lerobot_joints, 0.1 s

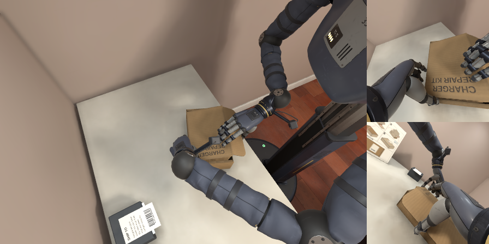R joints 12 21 -84 112 -50 -58 74, 328 91 98, 46 27 -85, 73 43 53, 96, tips 16 -17 121, 21 106 124, 4 106 125, -12 107 122, -28 103 103. L joints 39 37 -56 82 86 -64 -29, 476 131 84, -36 -9 -93, -47 88 9, 57, tips 15 3 125, 14 -96 125, 6 -44 74, -10 -40 66, -21 -39 60. Torso joints 875. Base. Camera 511 423 776, 0 -52 -85, -100 1 0
{"right_j1.pos": 11.7, "right_j2.pos": 21.3, "right_j3.pos": -83.7, "right_j4.pos": 111.8, "right_j5.pos": -49.8, "right_j6.pos": -57.5, "right_j7.pos": 73.7, "right_grip.pos": 100, "right_thumb_x.pos": 16.4, "right_thumb_y.pos": -17.5, "right_thumb_z.pos": 121.1, "right_index_x.pos": 21.4, "right_index_y.pos": 105.6, "right_index_z.pos": 124.0, "right_middle_x.pos": 3.9, "right_middle_y.pos": 106.4, "right_middle_z.pos": 125.4, "right_ring_x.pos": -12.4, "right_ring_y.pos": 106.5, "right_ring_z.pos": 121.7, "right_little_x.pos": -28.1, "right_little_y.pos": 103.0, "right_little_z.pos": 103.0, "left_j1.pos": 38.9, "left_j2.pos": 37.1, "left_j3.pos": -55.9, "left_j4.pos": 82.0, "left_j5.pos": 85.5, "left_j6.pos": -63.9, "left_j7.pos": -28.7, "left_grip.pos": 60, "left_thumb_x.pos": 14.8, "left_thumb_y.pos": 2.5, "left_thumb_z.pos": 124.7, "left_index_x.pos": 14.4, "left_index_y.pos": -96.2, "left_index_z.pos": 125.0, "left_middle_x.pos": 6.2, "left_middle_y.pos": -43.6, "left_middle_z.pos": 74.0, "left_ring_x.pos": -9.8, "left_ring_y.pos": -40.1, "left_ring_z.pos": 66.2, "left_little_x.pos": -21.4, "left_little_y.pos": -39.0, "left_little_z.pos": 59.9, "t1.pos": 874.5, "forward.pos": 0.0, "left.pos": 0.0, "turn_left.pos": 0.0}

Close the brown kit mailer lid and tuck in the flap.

{"right_j1.pos": 11.6, "right_j2.pos": 22.2, "right_j3.pos": -82.9, "right_j4.pos": 110.3, "right_j5.pos": -57.5, "right_j6.pos": -54.1, "right_j7.pos": 79.5, "right_grip.pos": 99, "right_thumb_x.pos": 14.3, "right_thumb_y.pos": -9.5, "right_thumb_z.pos": 123.6, "right_index_x.pos": 21.3, "right_index_y.pos": 106.3, "right_index_z.pos": 123.7, "right_middle_x.pos": 3.8, "right_middle_y.pos": 106.4, "right_middle_z.pos": 124.8, "right_ring_x.pos": -12.6, "right_ring_y.pos": 106.9, "right_ring_z.pos": 121.5, "right_little_x.pos": -28.3, "right_little_y.pos": 104.6, "right_little_z.pos": 102.7, "left_j1.pos": 38.1, "left_j2.pos": 37.0, "left_j3.pos": -55.7, "left_j4.pos": 81.1, "left_j5.pos": 86.2, "left_j6.pos": -63.2, "left_j7.pos": -30.5, "left_grip.pos": 44, "left_thumb_x.pos": 9.7, "left_thumb_y.pos": -4.0, "left_thumb_z.pos": 125.3, "left_index_x.pos": 15.0, "left_index_y.pos": -95.8, "left_index_z.pos": 125.2, "left_middle_x.pos": 6.2, "left_middle_y.pos": -43.6, "left_middle_z.pos": 74.1, "left_ring_x.pos": -9.8, "left_ring_y.pos": -40.1, "left_ring_z.pos": 66.3, "left_little_x.pos": -21.1, "left_little_y.pos": -39.0, "left_little_z.pos": 60.0, "t1.pos": 874.1, "forward.pos": -0.2, "left.pos": 0.0, "turn_left.pos": 0.0}
